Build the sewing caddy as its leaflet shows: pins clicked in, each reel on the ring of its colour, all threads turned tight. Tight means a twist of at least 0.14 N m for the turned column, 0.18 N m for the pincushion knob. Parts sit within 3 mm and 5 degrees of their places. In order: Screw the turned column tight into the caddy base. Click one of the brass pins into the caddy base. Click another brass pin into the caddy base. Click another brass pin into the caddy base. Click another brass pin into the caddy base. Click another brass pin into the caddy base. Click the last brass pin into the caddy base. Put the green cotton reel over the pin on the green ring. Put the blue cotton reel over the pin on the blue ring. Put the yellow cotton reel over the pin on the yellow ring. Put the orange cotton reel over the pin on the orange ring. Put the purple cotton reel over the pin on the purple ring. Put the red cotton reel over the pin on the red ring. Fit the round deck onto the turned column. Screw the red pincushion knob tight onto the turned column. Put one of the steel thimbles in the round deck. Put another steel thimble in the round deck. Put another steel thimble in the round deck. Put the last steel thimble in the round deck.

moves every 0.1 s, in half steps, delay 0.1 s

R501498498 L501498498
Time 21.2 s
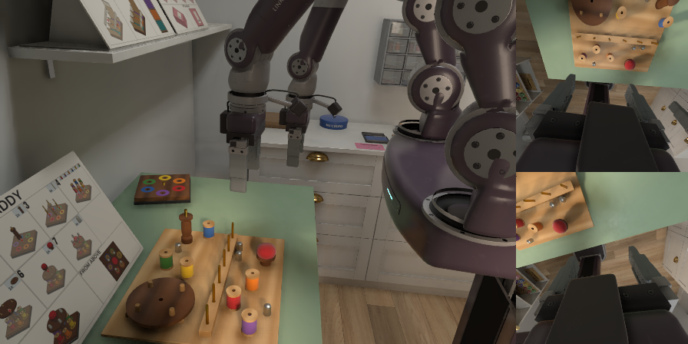C524 R533589479501600500522500598094e561468469 L500574413500600500521500598094e544469386

B500499502
B498497507
B497494515
B495491523
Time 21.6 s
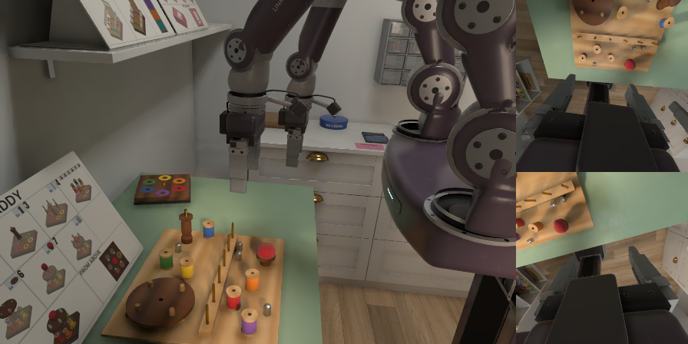C524 R532589478501600500520500598094e561468469 L501574412500600500518500598094e545469386

R504498500 L504498500 B494487530
B493484537
B492481544
B490479550
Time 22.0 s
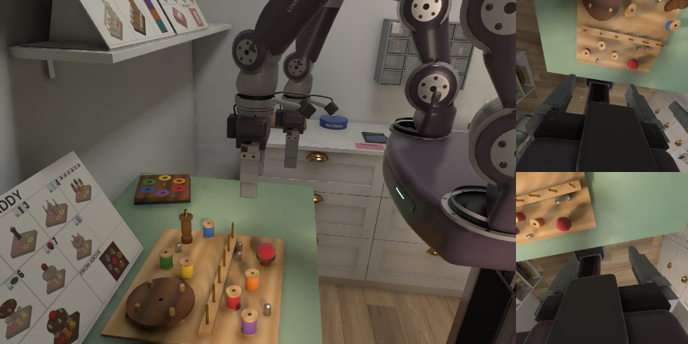C524 R529589476501600500509500600094e558468469 L505574407500600500508500600094e552469385

B489476557
B488473562
B487471567
B487469572
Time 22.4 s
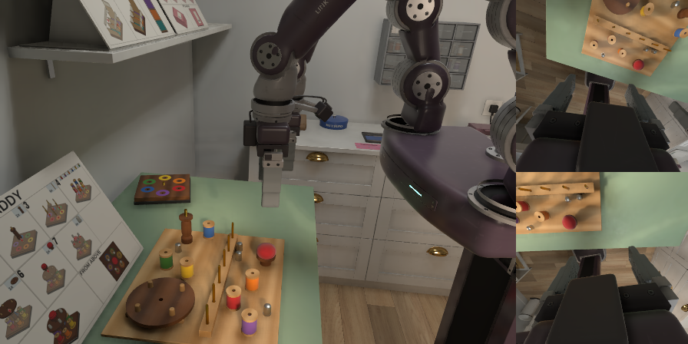C524 R524589471501600500491500600094e554468470 L513574399500600500490500600094e563469386

B487468576
B486466579
B485465582
B485464584
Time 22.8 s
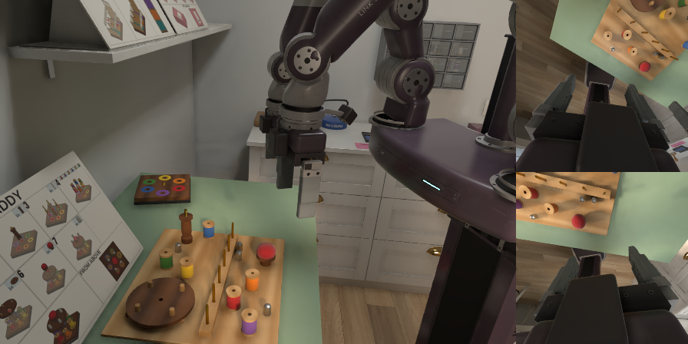C524 R519589464501600500469500595094e549468470 L525574391500600500467500595094e577469390

B485463586
B484463586
B484463586
B485463586
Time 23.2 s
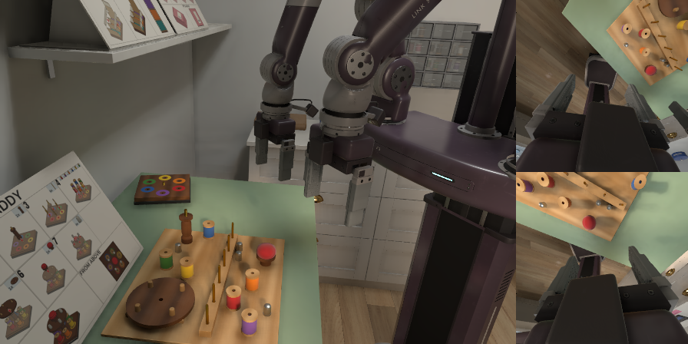C524 R517589457501600500448500586094e545468469 L539574386500600500447500585094e587469396

B485464584
B485465582
B486466579
B486467576
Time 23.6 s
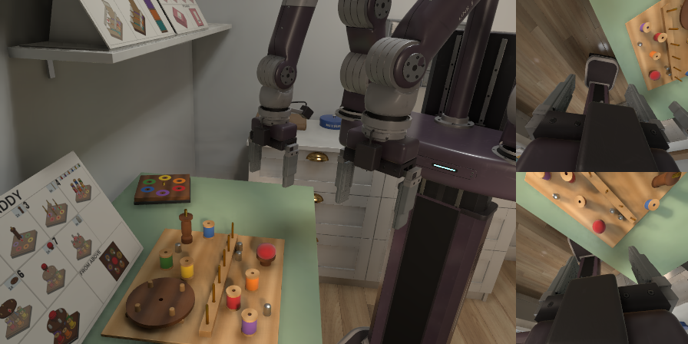C524 R516589447501600501427500568094e539468465 L556574385500600500426500568094e601469408

B487469572
B488471567
B488473562
B489476556
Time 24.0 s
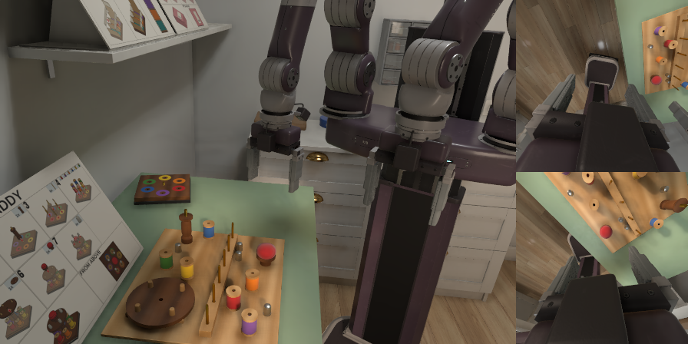C524 R516589439500600501415500552094e536468462 L568574387500600500414500551094e608469419

B491479550
B492482544
B493485537
B494487530
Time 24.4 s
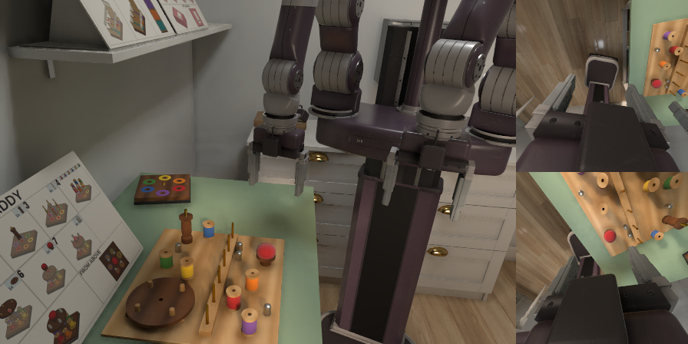C524 R518589435500600501409500542094e534468460 L575574389500600500409500541094e611469425

B495490523
B497494515
B498497507
hold
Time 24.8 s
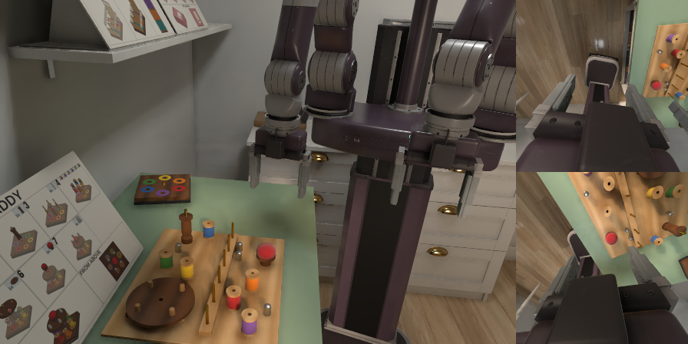C524 R518589433500600501407500536094e533468459 L579574391500600500406500535094e612469430

hold
hold
hold
hold
R502504501 L502504501
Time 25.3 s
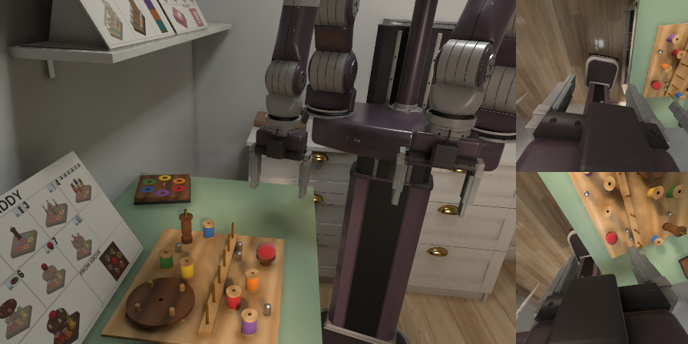C524 R519589433500600501407500536094e533468459 L579574391500600500406500535094e612469430

R502514501e500516500 L502514501e500516500
R502528501e501532503 L502528501e502532501
R502540501e500542500 L502542501e500544500
R502550501e497548493 L502550501e496546495
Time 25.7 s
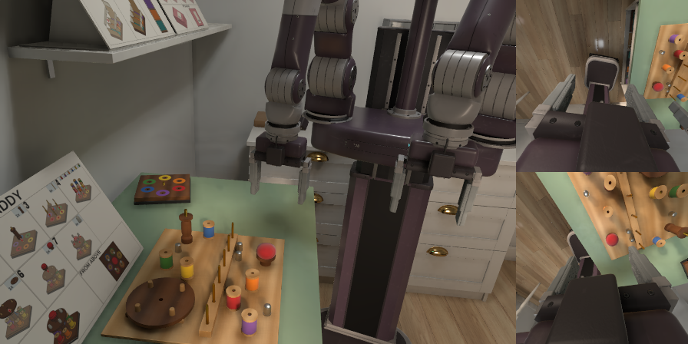C524 R519593433500600501407500536094e533472459 L579578391500600500406500535094e612472430

R502550501e495548492 L502550501e496546495
R501544503e498544496 L501544503e498544499
R501540503e500540500 L501538503e500540500
R502538501e500542500 L502538504e500540500
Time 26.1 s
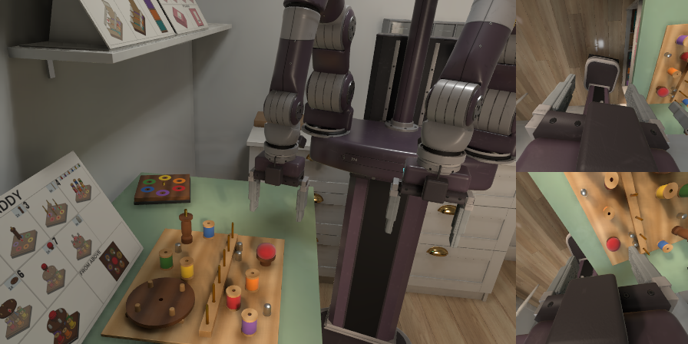C524 R519605433500600501407500536094e532484458 L579590391500600500406500535094e612484429

R502538501e500540500 L503540502e500542500
R503538502e502540501 L502538501e500542500
R502540501e502542501 L502538501e500542500
R502540501e500542500 L502540501e500542500
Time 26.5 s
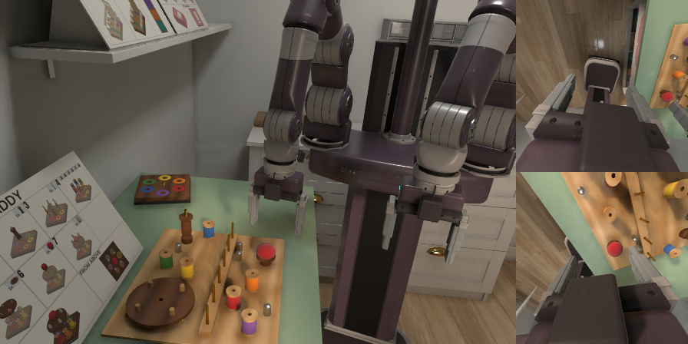C524 R519614433500600501407500536094e533493458 L579598391500600500406500535094e612493429

R501540503e500542500 L502542501e500544500
R502534501e502540504 L502536501e502540501
R502526501e506534509 L502526501e504536505
R502512501
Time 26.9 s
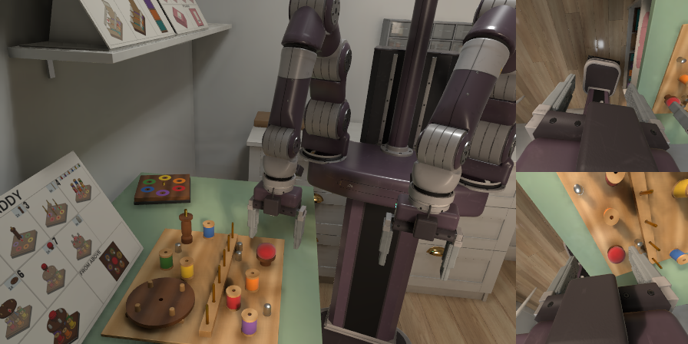C524 R519621433500600501407500536094e533501459 L579606391500600500406500535094e612501430

hold
hold
hold
hold
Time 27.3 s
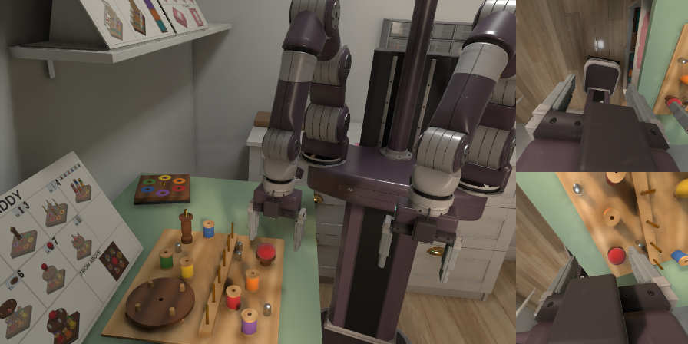C524 R519622433500600501407500536094e533501459 L579607391500600500406500535094e612502430

R493500512500500500460
R484500526500502500460
R468500548500504500460 L501500503
R452500567500504500470
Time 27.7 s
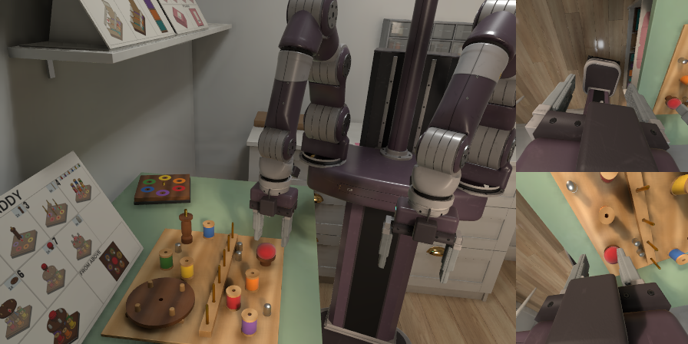C524 R515622438501600500407500537040e531501462 L579607391500600500406500535094e612502430

R441502581499504502500
R434502591501504503500
R432502595502506501500
R434502596503506502500
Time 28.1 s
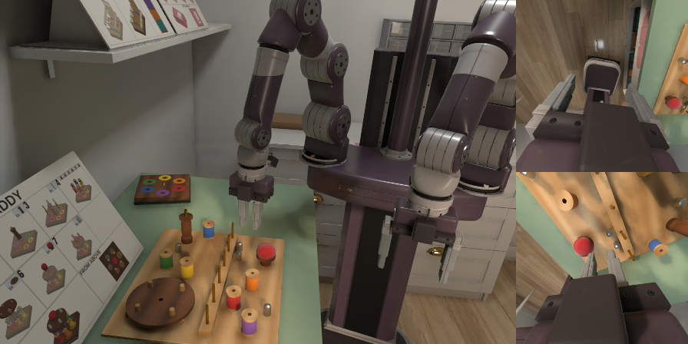C524 R501623455501600499409501540024e522500472 L579607391500600500406500535094e612502430

R434502596503506502500
R431502596503506502500
R431500596503506502500
R433500597502506504500
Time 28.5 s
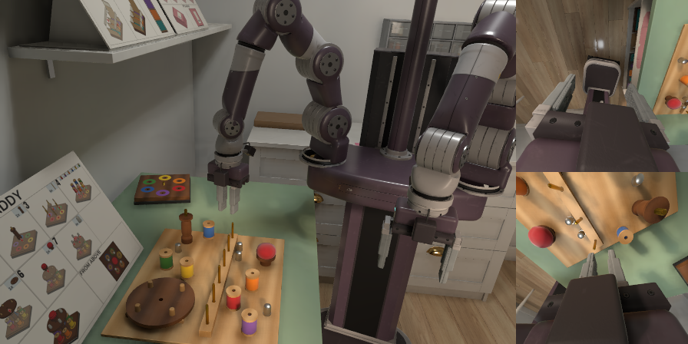C524 R489623472501600499410501544024e515501480 L579607391500600500406500535094e612502430

R436500597
R434500596502504501500
R434500596502506501500
R434502596503506502500
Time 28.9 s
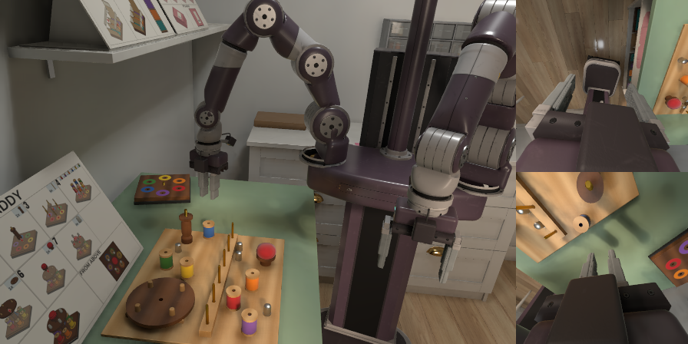C524 R472624494501600499412501547024e506505495 L579607391500600500406500535094e612502430

R434502596503506502500
R432500595503506502500
R433500593502506501500
R435500594502506501500
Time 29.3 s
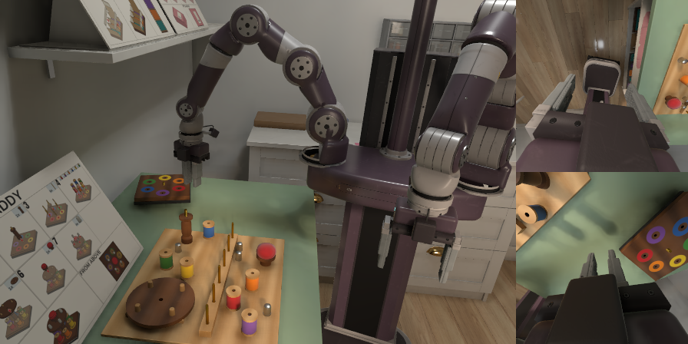C524 R458624513501600499414501551024e499511506 L579607391500600500406500535094e612502430

R434500596503506502500
R433502593503506502500
R429508588
R427516577502504501500
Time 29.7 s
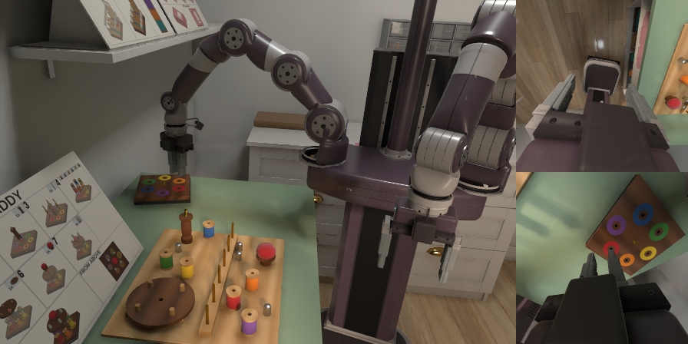C524 R443625532501600499416501554024e491521516 L579607391500600500406500535094e612502430

R432526557
R443534535
R464532516
R484528507
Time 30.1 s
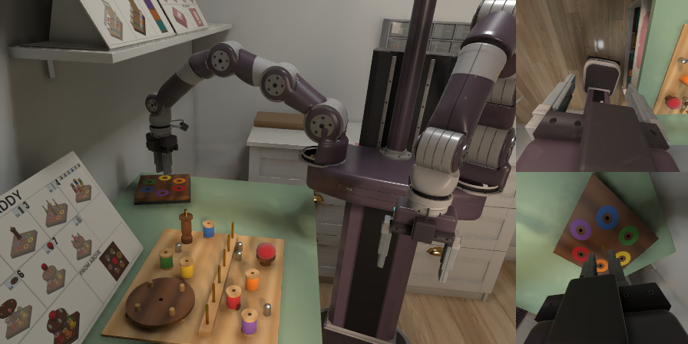C524 R431631540501600499417501555024e485533520 L579607391500600500406500535094e612502430

R496518502
R502510501
hold
hold
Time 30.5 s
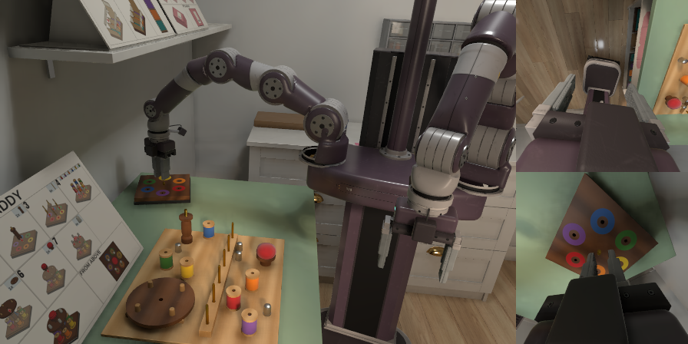C524 R430635541501600500417500555024e483537521 L579607391500600500406500535094e612502430

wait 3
R503496499
hold
R503496499
hold
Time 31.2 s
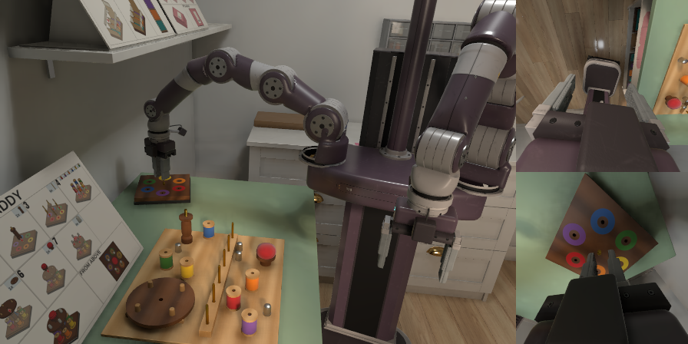C524 R430635540500600500417500555024e484537521 L579607391500600500406500535094e612502430

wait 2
R506504499
R507510497
R507518497
R507524497
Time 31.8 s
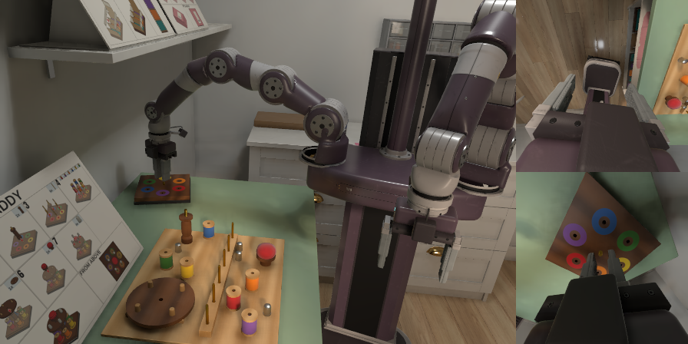C524 R431636540500600500417500555024e483537521 L579607391500600500406500535094e612502430

R506522499
R503516499
R503508499
hold
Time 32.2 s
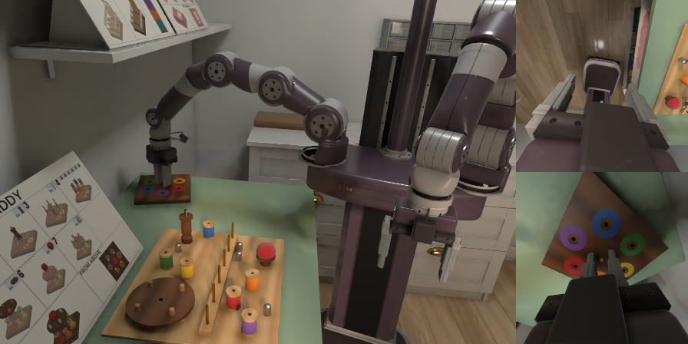C524 R431641540500600500417500555024e482540521 L579607391500600500406500535094e612502430

hold
R502498501500500500476
R502498501
hold
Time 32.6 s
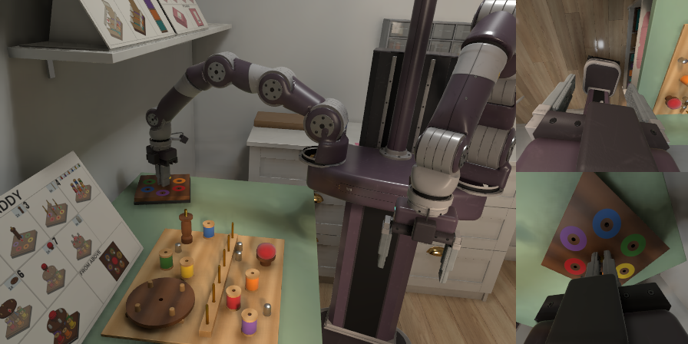C524 R432641540501600500417501555007e482540521 L579607391500600500406500535094e612502430

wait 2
R503498499
R506498499
R509498496
R510498495
R510498495498500499500
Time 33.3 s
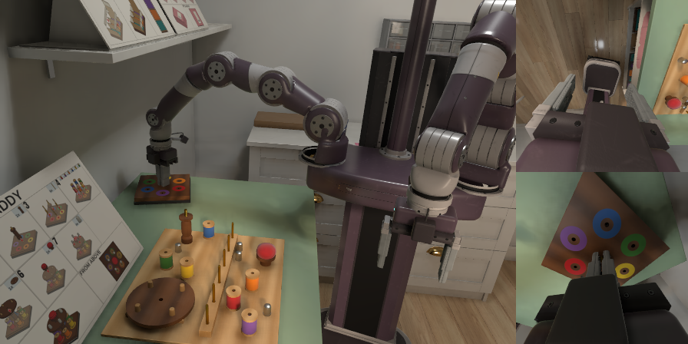C524 R432641540500600500417500555007e483539521 L579607391500600500406500535094e612502430

hold
hold
R506498499
R502498501498500499517
hold
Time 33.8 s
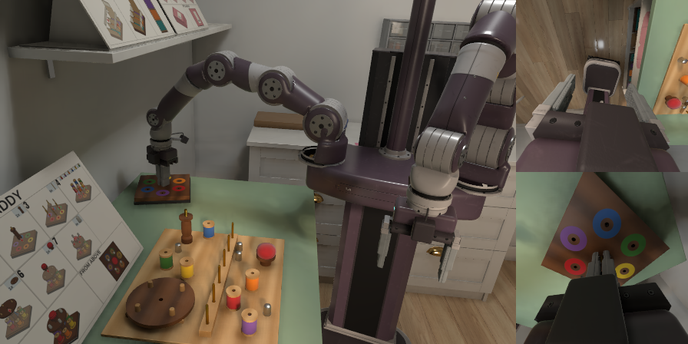C524 R432641540500600500417500555007e483540521 L579607391500600500406500535094e612502430

hold
hold
R502496501
R502486501
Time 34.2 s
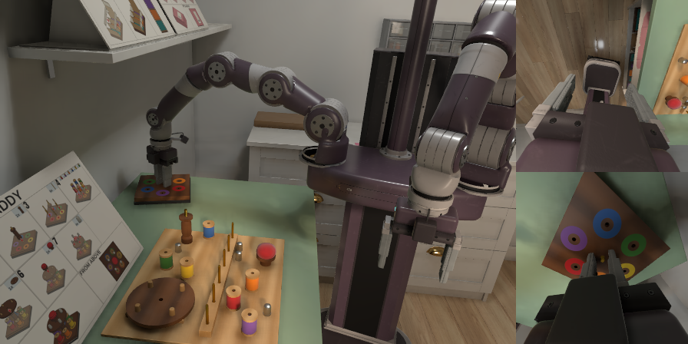C524 R432641540500600499417501555024e483540521 L579607391500600500406500535094e612502430

R503478499
R505478496
R507482488501496498500
R513480471500490500500
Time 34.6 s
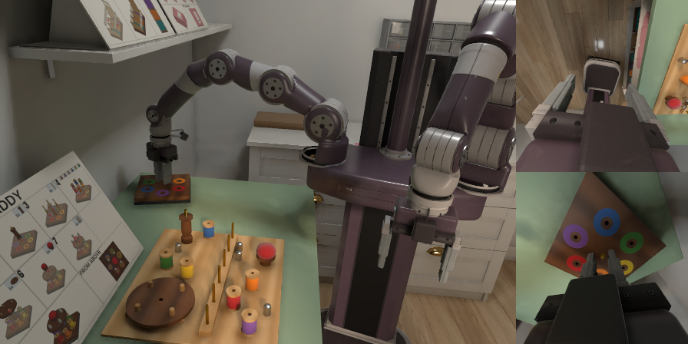C524 R432638539500600499417500555024e484537520 L579607391500600500406500535094e612502430

R522476450500484500500
R529468431500476500500
R536466414500470500528
R539464406500468500500
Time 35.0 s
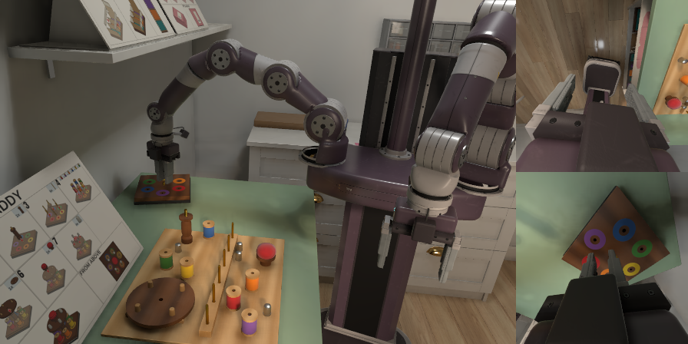C524 R437632528500600500410500543024e487526512 L579607391500600500406500535094e612502430

R543464404498466499500
R542466406498464499500
R540466405498464499500
R541466403498464499500
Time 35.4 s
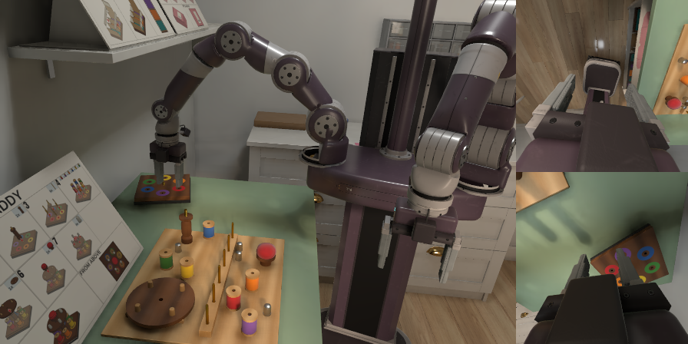C524 R444626510500600500402500522052e492518504 L579607391500600500406500535094e612502430

R543468404498462499500
R543470404498462499500
R543472404498464499500
R541476403498468499500
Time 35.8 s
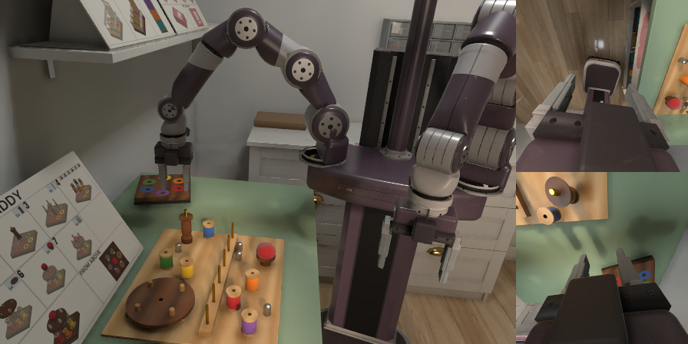C524 R454619488500600500400500492052e501509490 L579607391500600500406500535094e612502430

R539482406498470499500
R534486422498476499500
R526492443498482499500
R515498467498488499500
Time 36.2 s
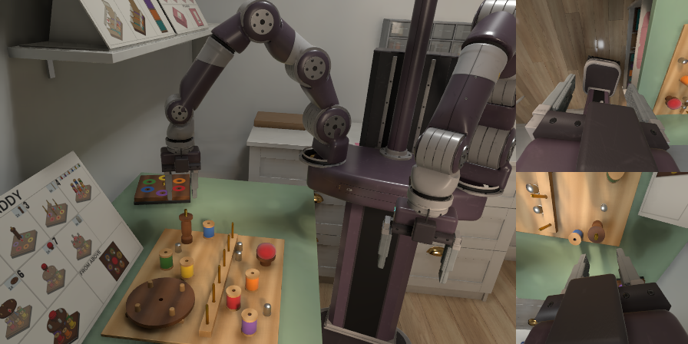C524 R461616472500600501403500474052e505506483 L579607391500600500406500535094e612502430

R508504484
R503506495
R503504499
R502502501
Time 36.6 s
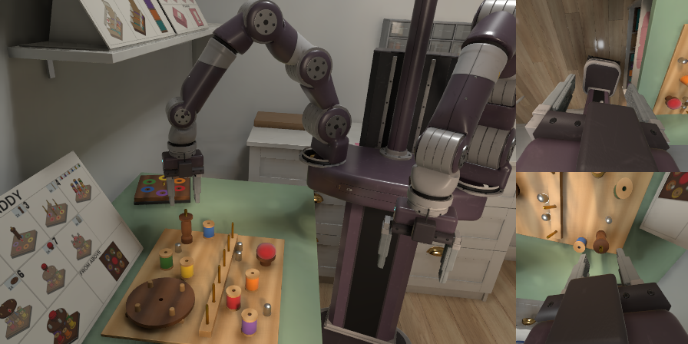C524 R462617467500600500405500469052e506507480 L579607391500600500406500535094e612502430

hold
hold
hold
R506508499
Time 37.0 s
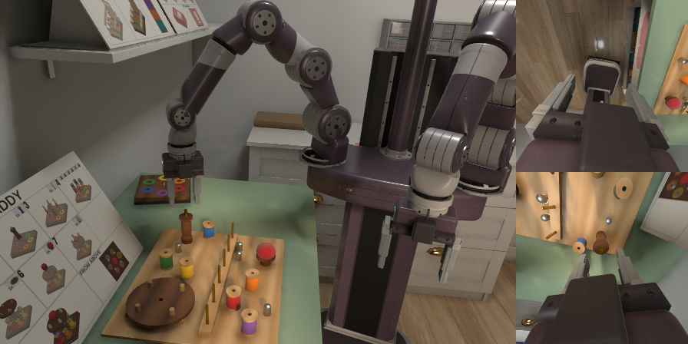C524 R462618467500600500405500469052e505507480 L579607391500600500406500535094e612502430

R507520497
R507534497
R504544498
R503550499
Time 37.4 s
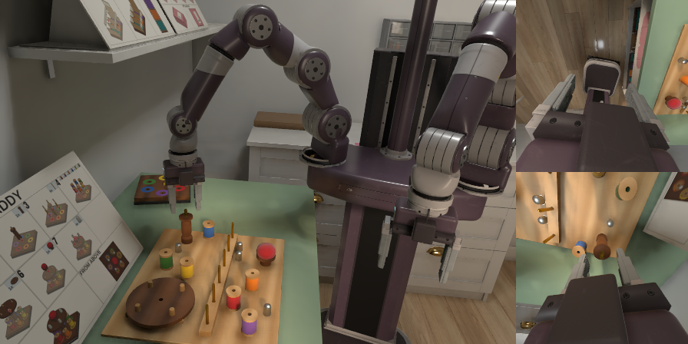C524 R463625466501600500405501469052e502511479 L579607391500600500406500535094e612502430

R504548500
R503538502
R502526501
R502512501
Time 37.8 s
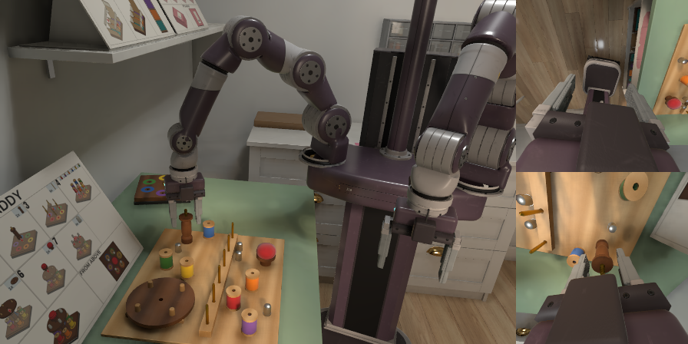C524 R463633466501600500405501469052e498515478 L579607391500600500406500535094e612502430

hold
hold
R503498502500500500460
R502498501500500500460
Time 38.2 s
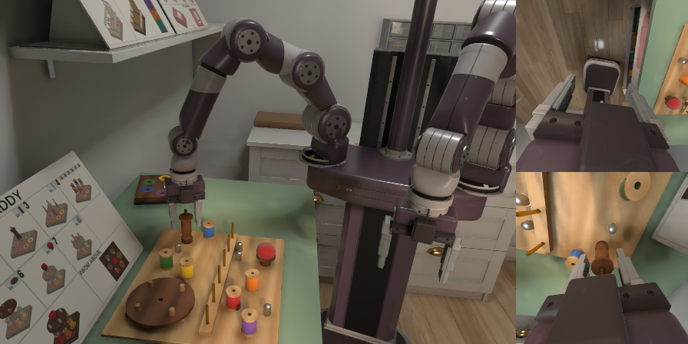C524 R463634466500600500405500469050e497517477 L579607391500600500406500535094e612502430

R502498501500500500465
hold
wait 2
R502492501
R500488507500498500500
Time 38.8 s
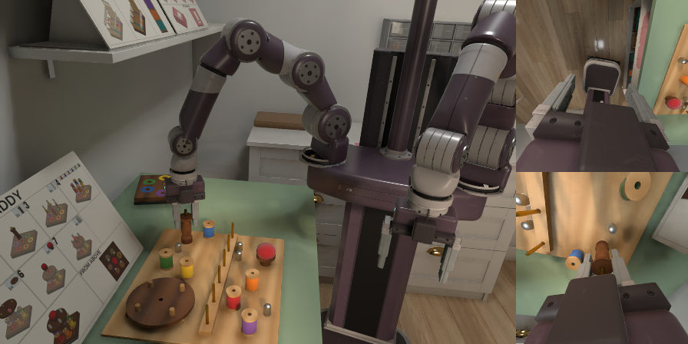C524 R463634466501600500405501469035e497517477 L579607391500600500406500535094e612502430

R490484527499494502500
R481484550499490502500
R472482576500486500500 L503498502
R463480595500482500500
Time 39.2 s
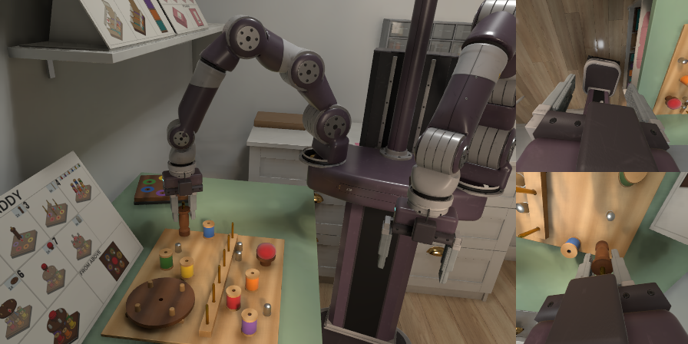C524 R459631476500600499407500463035e497515484 L579607391500600500406500535094e612502430

R459480604502478501500
R459480609502476501500
R460478607502476501500
R458478606502476501500
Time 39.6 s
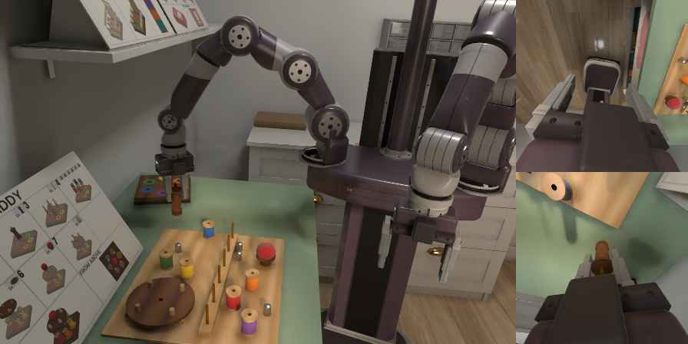C524 R450627498501600499415500448035e494516497 L579607391500600500406500535094e612502430

R457480608502476501500
R459482609502476501500
R458484610502476501500
R457486608503476502500
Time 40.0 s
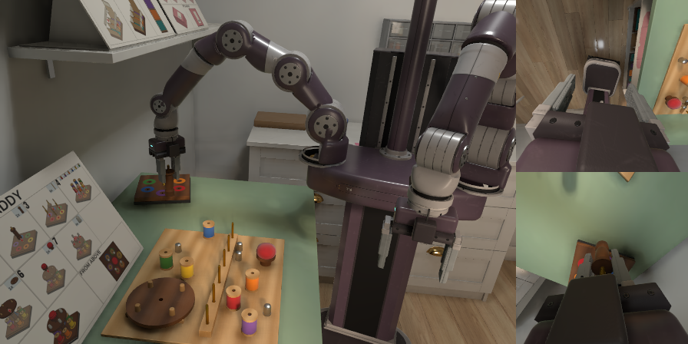C524 R440624520501600498425500433035e491520509 L579607391500600500406500535094e612502430

R462492599503480502500
R468496586502484501500
R478498559502488501500
R487500537502492501500
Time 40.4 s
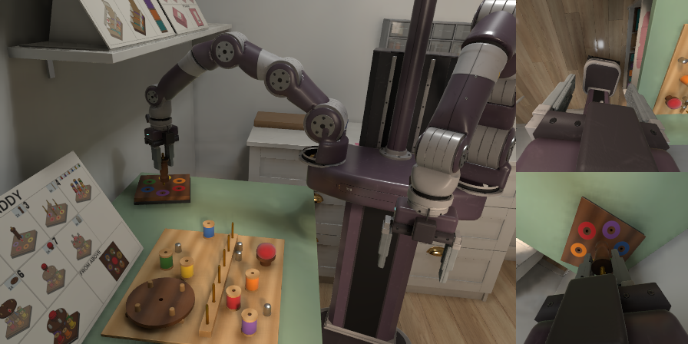C524 R433623537501600499434500425035e488528518 L579607391500600500406500535094e612502430

R494502517
R499502506
hold
R502500501
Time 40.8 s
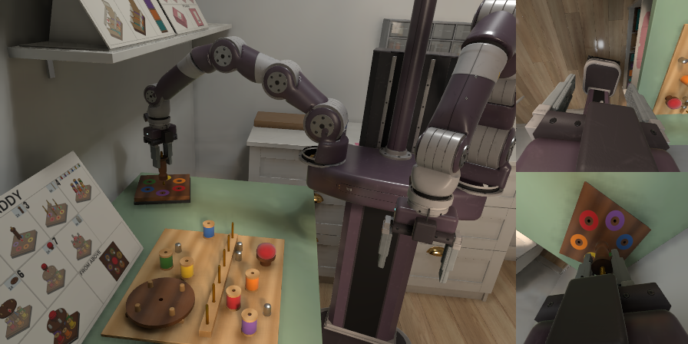C524 R431624540501600500435500424035e487530519 L579607391500600500406500535094e612502430

hold
hold
R503502499
R504508498499500502500
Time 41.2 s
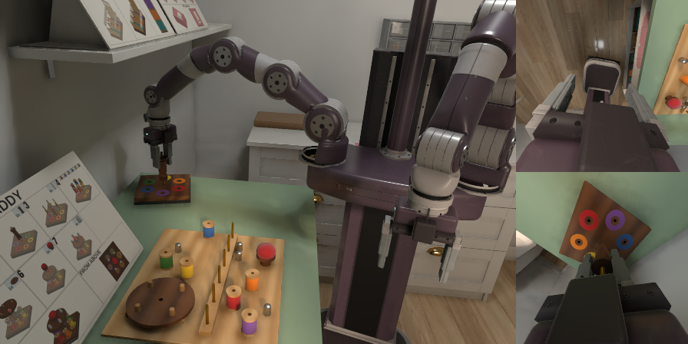C524 R431624540501600500435500424035e487530519 L579607391500600500406500535094e612502430

R504512498
R503512499
R502512501
R502510501
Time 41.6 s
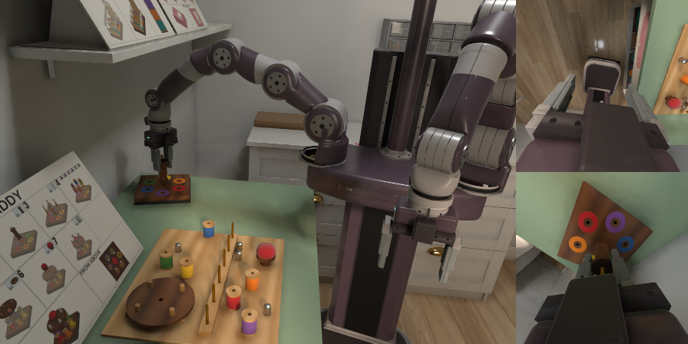C524 R432627540500600499435500424035e486532520 L579607391500600500406500535094e612502430

hold
hold
R502498501500538500500
R502498501500576500500
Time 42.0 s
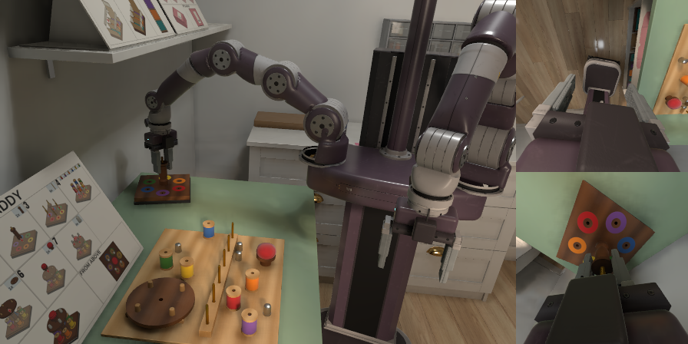C524 R432628540500600499428500431035e486532520 L579607391500600500406500535094e612502430

R502498501500600500500
R502498501500608500500
R502498501500612500500
R502498501498614499500
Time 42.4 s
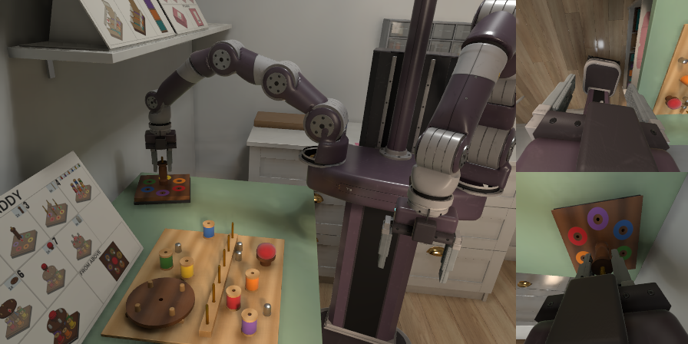C524 R431628540500600500400500500035e486532520 L579607391500600500406500535094e612502430

R502498501498614499500
R503498502498614499500
R504498500498614499500
R504498500498614499500
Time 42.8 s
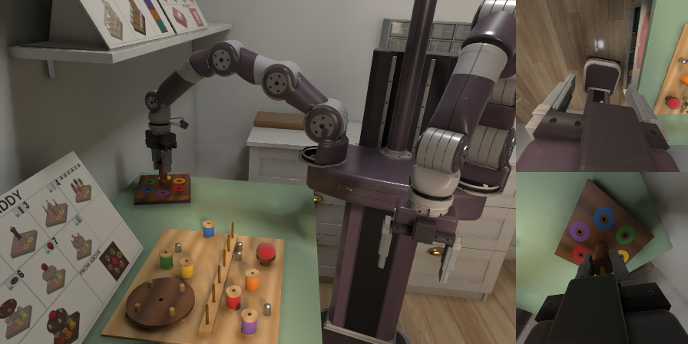C524 R431628540500600500426500567035e486532520 L579607391500600500406500535094e612502430

R504498500498614499500
R504498500498614499500
R504498500497614498500
R504498500497614498500
